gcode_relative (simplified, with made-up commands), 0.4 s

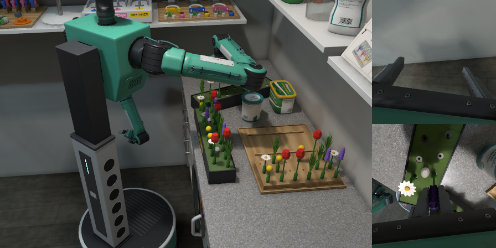R 525 -274 1085, 0 -1 -100, 4 -100 1, 17. L 330 286 586, 24 86 -44, 59 -49 -64, 110. Base. Camera -894 -1175 1939, 65 52 -56, 62 -79 -2

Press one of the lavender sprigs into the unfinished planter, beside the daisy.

T1 G91 G1 X-0.4 Y0.9 Z0.5 A0.0 B0.0 C0.0 S28.4
T2 G91 G1 X-0.3 Y0.1 Z0.1
